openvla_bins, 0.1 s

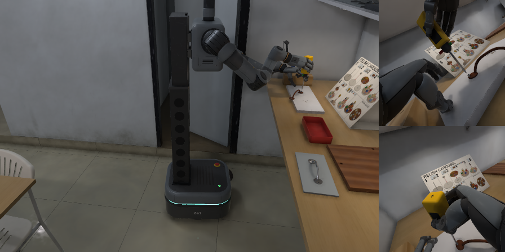R 729 -374 1722, 71 24 67, 59 33 -74, 36, tips 22 19 123, 26 72 125, 6 71 124, -15 69 121. L 741 -295 1865, 51 86 2, -60 34 73, 67, tips 17 -6 123, 27 -89 125, 6 -89 125, -13 -40 66. Base. Camera 702, -1 -88 -48

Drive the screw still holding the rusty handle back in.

128 131 130 128 128 128 56 128 128 128 128 128 128 128 128 128 128 128 128 128 128 128 128 128 128 197 128 128 128 128 128 128 128 128 128 128 128 128 128 128 128
